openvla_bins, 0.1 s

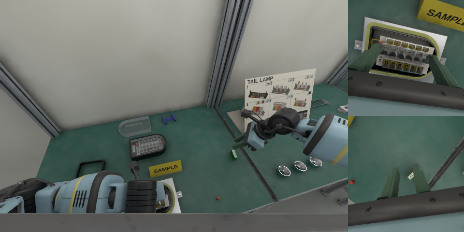R 266 116 629, -38 48 79, 47 -64 61, 27. L -92 275 524, -8 44 90, 97 -17 17, 96. Base. Head 0 46. Camera 650, 0 -70 -72

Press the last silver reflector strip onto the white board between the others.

128 128 128 128 128 128 62 130 129 128 128 128 128 200 128 128 128 128 128
